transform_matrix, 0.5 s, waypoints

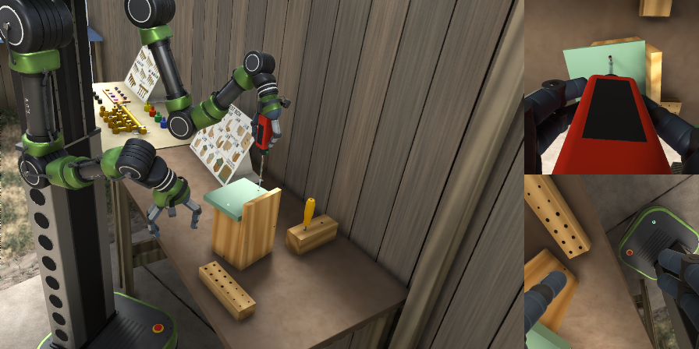R 420 -180 1108, 1 14 -99, -79 -60 -9, 79, tips 0 -49 145, 12 48 147, -12 48 147. L 519 187 1240, 1 -1 -100, 83 -55 1, 35, tips 0 25 144, 12 -27 146, -12 -26 146. Base. Camera 889 -960 1781, -27 84 -48, 93 36 11
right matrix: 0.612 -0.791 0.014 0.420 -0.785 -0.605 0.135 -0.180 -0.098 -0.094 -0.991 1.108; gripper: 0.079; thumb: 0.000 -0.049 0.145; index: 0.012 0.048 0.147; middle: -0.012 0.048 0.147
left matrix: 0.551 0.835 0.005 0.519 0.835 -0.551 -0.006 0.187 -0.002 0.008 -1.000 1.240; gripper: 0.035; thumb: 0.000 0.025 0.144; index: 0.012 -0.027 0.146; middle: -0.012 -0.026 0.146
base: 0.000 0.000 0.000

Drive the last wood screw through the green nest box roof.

right matrix: 0.612 -0.791 0.015 0.420 -0.785 -0.605 0.137 -0.180 -0.099 -0.095 -0.991 1.108; gripper: 0.080; middle: -0.012 0.047 0.146
left matrix: 0.544 0.839 0.004 0.518 0.839 -0.544 -0.005 0.186 -0.002 0.006 -1.000 1.218; gripper: 0.020; thumb: 0.000 -0.015 0.121; index: 0.012 0.007 0.132; middle: -0.012 0.009 0.131
